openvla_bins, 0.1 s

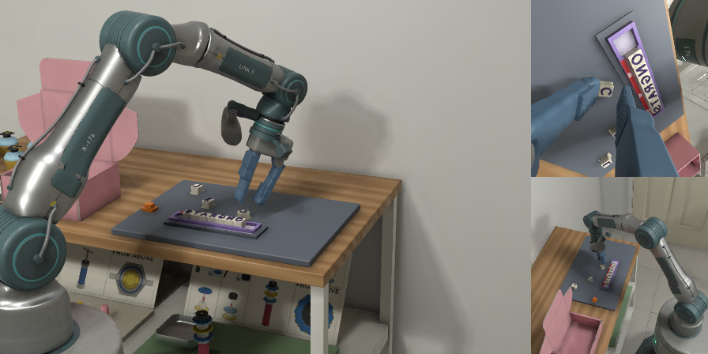R -48 41 1848, -35 92 18, -87 -25 -42, 27. Base. Camera 739, -2 -94 -34

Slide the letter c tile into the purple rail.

128 129 128 129 127 128 78 128 128 128
